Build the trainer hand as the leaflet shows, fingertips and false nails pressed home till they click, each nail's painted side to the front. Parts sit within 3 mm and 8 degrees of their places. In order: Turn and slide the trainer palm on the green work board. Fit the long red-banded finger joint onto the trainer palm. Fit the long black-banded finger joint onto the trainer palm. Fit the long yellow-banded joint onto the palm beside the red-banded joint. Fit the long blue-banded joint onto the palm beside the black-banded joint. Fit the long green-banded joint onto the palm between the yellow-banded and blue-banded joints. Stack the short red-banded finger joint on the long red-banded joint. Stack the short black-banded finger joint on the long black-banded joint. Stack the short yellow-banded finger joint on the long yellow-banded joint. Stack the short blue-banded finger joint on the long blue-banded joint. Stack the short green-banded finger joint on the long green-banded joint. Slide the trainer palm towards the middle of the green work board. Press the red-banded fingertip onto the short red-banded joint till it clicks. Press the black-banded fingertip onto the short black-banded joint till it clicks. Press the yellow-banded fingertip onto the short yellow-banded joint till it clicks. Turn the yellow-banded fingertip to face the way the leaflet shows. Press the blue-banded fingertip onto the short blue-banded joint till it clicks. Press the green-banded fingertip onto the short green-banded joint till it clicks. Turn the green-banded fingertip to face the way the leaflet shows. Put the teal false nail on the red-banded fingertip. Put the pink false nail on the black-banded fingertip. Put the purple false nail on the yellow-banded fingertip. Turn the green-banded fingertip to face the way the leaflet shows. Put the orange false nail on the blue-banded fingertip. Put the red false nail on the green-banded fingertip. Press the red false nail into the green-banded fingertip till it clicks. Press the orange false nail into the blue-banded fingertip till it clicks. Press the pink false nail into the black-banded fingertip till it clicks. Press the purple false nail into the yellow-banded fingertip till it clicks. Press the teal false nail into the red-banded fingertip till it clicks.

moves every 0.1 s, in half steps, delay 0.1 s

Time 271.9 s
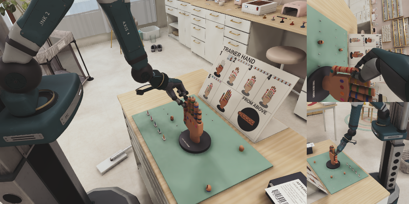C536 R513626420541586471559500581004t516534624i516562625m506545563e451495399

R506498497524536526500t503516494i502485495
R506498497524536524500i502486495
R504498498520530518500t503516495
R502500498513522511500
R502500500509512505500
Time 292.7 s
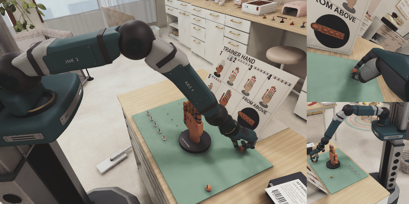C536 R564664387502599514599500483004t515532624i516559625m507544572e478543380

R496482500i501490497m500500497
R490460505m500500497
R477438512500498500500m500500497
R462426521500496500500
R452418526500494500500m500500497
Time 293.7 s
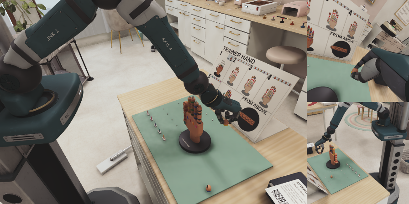C536 R546630396502599514599499490004t515533624i516559626m507544564e464507384

R447412531500494502500m500501499
R445414533500492502500
R443418533500492502500
R441420535500492502500
R437432536500490502500
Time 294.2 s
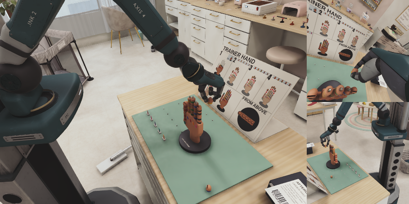C536 R531608404501599514600499496004t515533624i516559626m507545563e446488386

R437448538500490500500
R441474535500490500500
R449498531500492502500
R468520521
R485532511500498502500
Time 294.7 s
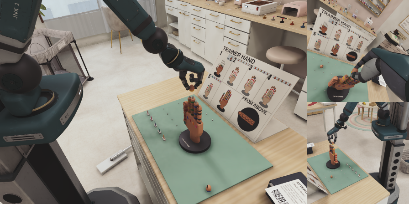C536 R518603411500599514600499503004t515533624i516559626m507545563e436482388

R496526504
R498510502
hold
hold
hold
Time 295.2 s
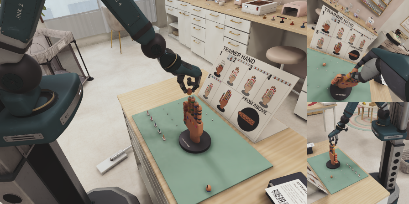C536 R517606412500599514600500504004t515533624i516559626m507545563e438483388

R502508500t501513496i502487495
R504514500t503522492i504479491m500500501
R504516500t503528489i505474488
R502514500i505474488
R500508500
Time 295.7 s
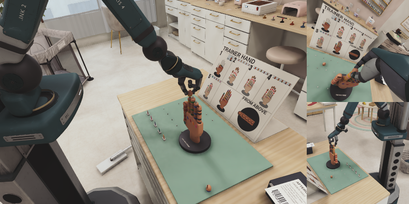C536 R517609412500599514600500504003t516533624i516558625m507545564e440484389

R500506500m500500499
Rt503527488
hold
hold
R500510500
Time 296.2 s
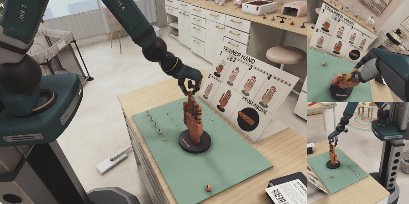C536 R517609412500599514600500504003t516534624i516559625m507545563e441485389

R500514500
R500518500
R500520500
R500520500
hold
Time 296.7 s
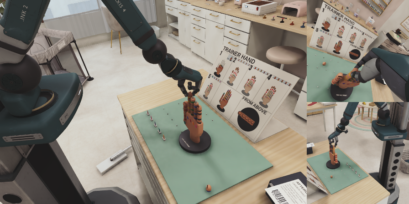C536 R517611412500599514600500504003t516534624i516558625m507545563e442486389

hold
R500506500496494500500t501524491i504477490
R500500500490488501500t501521492i504479491
R500498502484476499500t501519493i503481492
R500500504476466496500t501518494i501482493
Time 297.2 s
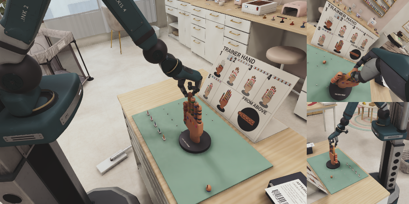C536 R517610412499600508599500512003t516534624i518559625m507545563e441485389

R498500504471458493500t501517494
R498500504469456491500t500517495i502483494
R498500504471454489500t499516495i503484494
R496502504471456487500
R496502504470456483500
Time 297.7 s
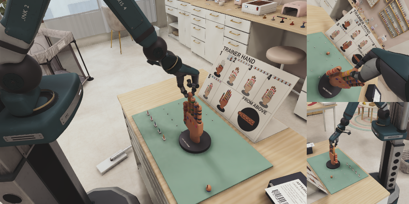C536 R517610412510598483587499549003t519534624i516559625m507545563e441485391

R496502502470456481500t497515495
R494504503472458478500
R494504503474462476500t496515495
R496504500478470478500
R498504500484478483500
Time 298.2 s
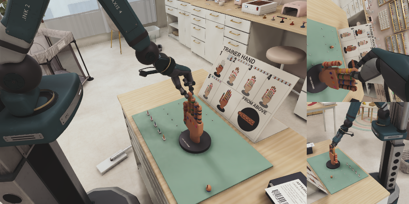C536 R517610413537588469566499576003t519534624i516559625m507545563e441485393

R500502500491488491500
hold
R502502498
hold
R500500500
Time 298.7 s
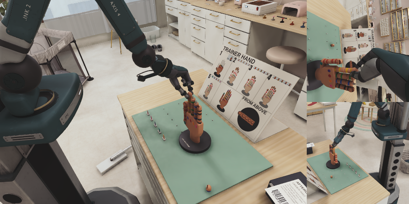C536 R517610413542585467562500579003t519534624i516559625m507545563e441486393

hold
hold
Rt495515495
Rt496512496i502486495
Rt498505498i500494498
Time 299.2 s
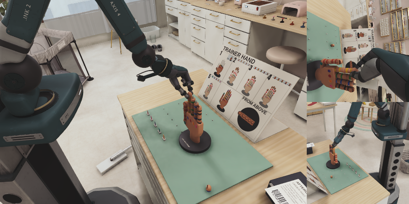C536 R516610413542585468562500579003t518533624i516559625m507545563e441486393

Rt500499500i500501500
Rt500497500i500503500
R502500498t500496500i500505500
Rt499494500i500507500m500499504
Rt498495500
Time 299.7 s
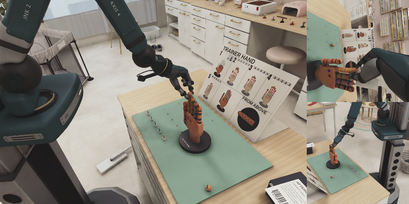C536 R517610413542585468562500579010t518529624i516564626m507545563e441486393

Rt497498500i499503500m499499508
Rm499499507
R502500498507510509500m500500506
R506500497518524518500m500500504
R508498495531542527500
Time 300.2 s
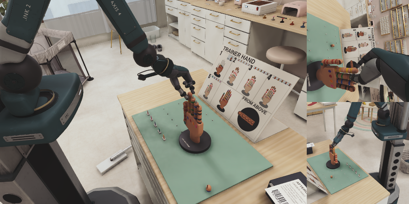C536 R517611412534589469568500574013t515526624i515567626m506543573e441485392

R507496493539556533500
R509496493545566530500
R507498493548572526500
R503500492552574517500
R501500490553574511500
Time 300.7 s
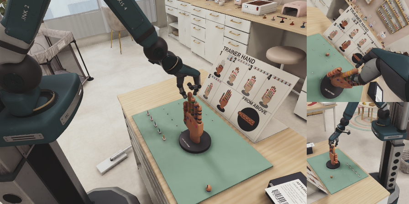C536 R517611412501600500597499523013t515527624i515567626m506543574e441485390

R499502488553572503500
R497502488552566497500
R495502490546554494500
R495502494536538493500
R498502496520522494500
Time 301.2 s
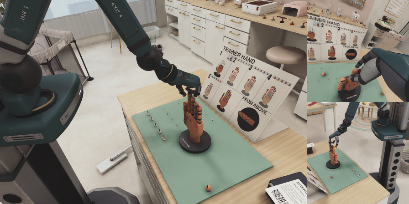C536 R517611412512591539596500471013t515527624i515567626m506543574e442486388

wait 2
R500500500500500500500
hold
Rt500503500i500496500
Rt500504500i501494500
Rt500504500
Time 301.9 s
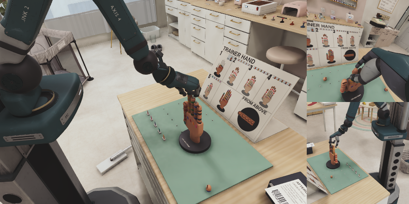C536 R517611411515590542594500467011t515528624i515566626m506543574e443486388

Rt500504500i501494500
Rt500503500i500494500
Rt500499500i500498500
Rt500504499i500494498
Rt501511497i502489496m500500497
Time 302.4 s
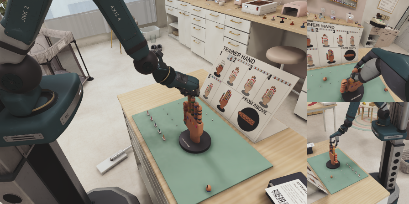C536 R517611411515590542594500467006t515530624i516560626m506543574e443486388

Rt501516495i502485494
Rm500500497
Rt501516495i503485494m500500497
R500500500492492503500m500500497
R500498500484484505500m500500497
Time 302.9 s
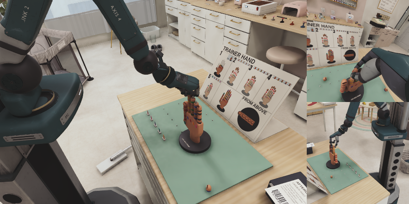C536 R517611411514590541595500468004t515532624i516559625m506543570e443486388

R500498502476474506500m500500497
R500498504468464507500
R501498506466458505500m500500497
R501498506466456503500
R501498506466456499500
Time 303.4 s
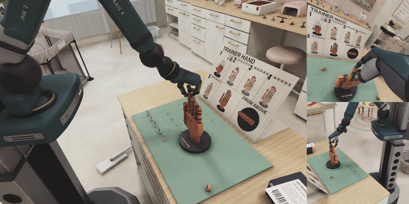C536 R517611411501598520600500496003t516533624i517559625m506543566e441485389

R498498504468454497500t500514495m500501498
R498500504467454495500
R496500504469454493500
R496500504469454489500
R494500505471454487500
